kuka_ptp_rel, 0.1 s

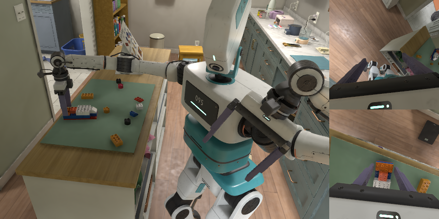R joints 83 52 -68 45 -105 98 12, 544 -542 57, 0 0 -100, -36 -93 0, 73. L joints 44 110 14 128 -39 95 -105, 250 285 322, 35 -25 -90, 40 -83 39, 128. Torso joints 351. Base. Camera 637 645 770, -40 -74 -53, -89 45 4

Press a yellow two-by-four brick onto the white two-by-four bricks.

R: PTP_REL {A1 1.73, A2 0.64, A3 0.03, A4 -0.21, A5 -0.30, A6 1.68, A7 -0.89}
R: GRIP(48.6)
L: PTP_REL {A1 -0.04, A2 0.07, A3 0.07, A4 0.02, A5 0.06, A6 -0.04, A7 0.01}
